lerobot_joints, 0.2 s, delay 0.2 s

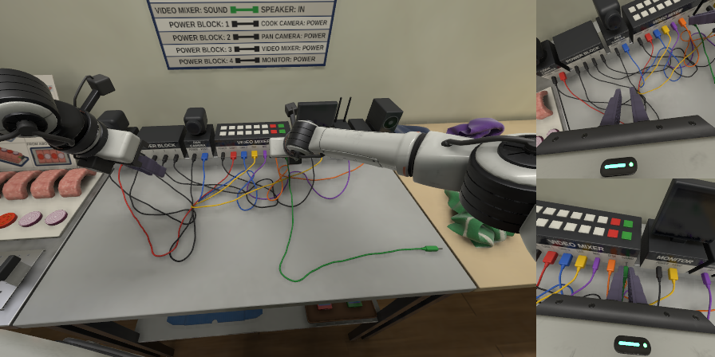R joints 89 -3 -111 57 -122 44 66, 699 78 71, 68 20 -71, 28 -96 0, 11. L joints 98 86 -91 129 -107 73 45, 450 359 166, 50 0 -86, 0 -100 0, 20. Torso joints 394. Base. Head 13 45. Camera 149 18 506, 69 15 -71, 22 -98 0
{"right_j1.pos": 88.8, "right_j2.pos": -2.9, "right_j3.pos": -111.3, "right_j4.pos": 56.9, "right_j5.pos": -121.7, "right_j6.pos": 43.7, "right_j7.pos": 66.1, "right_grip.pos": 8, "left_j1.pos": 97.5, "left_j2.pos": 86.4, "left_j3.pos": -91.0, "left_j4.pos": 129.4, "left_j5.pos": -106.5, "left_j6.pos": 72.9, "left_j7.pos": 45.3, "left_grip.pos": 15, "t1.pos": 394.1, "forward.pos": 0.0, "left.pos": 0.0, "turn_left.pos": 0.0, "pan.pos": 12.6, "tilt.pos": 44.9}

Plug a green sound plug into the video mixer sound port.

{"right_j1.pos": 87.4, "right_j2.pos": -5.5, "right_j3.pos": -110.5, "right_j4.pos": 50.2, "right_j5.pos": -118.9, "right_j6.pos": 42.2, "right_j7.pos": 61.0, "right_grip.pos": 0, "left_j1.pos": 97.4, "left_j2.pos": 86.2, "left_j3.pos": -91.1, "left_j4.pos": 129.1, "left_j5.pos": -106.5, "left_j6.pos": 72.7, "left_j7.pos": 45.1, "left_grip.pos": 15, "t1.pos": 394.1, "forward.pos": 0.0, "left.pos": 0.0, "turn_left.pos": 0.0, "pan.pos": 12.4, "tilt.pos": 44.9}
